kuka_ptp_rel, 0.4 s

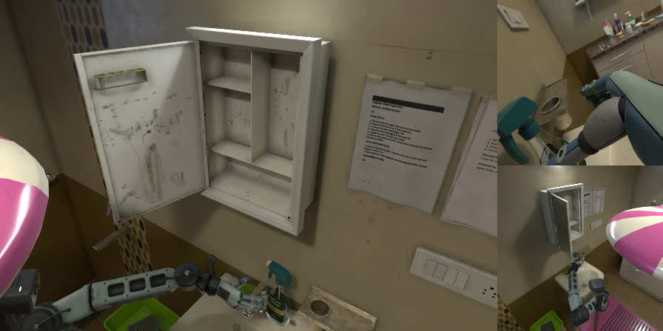R joints 75 -60 54 134 -15 31 138, 638 -100 212, 82 -45 -35, -46 -89 5, 81, tips 13 -10 103, 18 89 104, 3 90 105, -11 90 102, -24 88 86. Camera 29 -513 1084, 71 51 -49, 58 -82 0

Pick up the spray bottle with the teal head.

PTP_REL {A1 -0.97, A2 2.10, A3 -2.76, A4 6.82, A5 -2.30, A6 -21.69, A7 -2.04}
